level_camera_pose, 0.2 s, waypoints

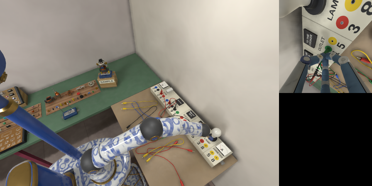R 288 951 439, 10 89 44, -93 25 -28, 0, tips 0 -6 145, 5 3 146, -6 3 145. Base. Camera 1052, -8 76 64, 99 10 0
R572738360510589544407525472000t500500500i500500500m500500500 B500500500

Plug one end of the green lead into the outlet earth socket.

R572742360509590543407523471002t500512494i485491489m515492491
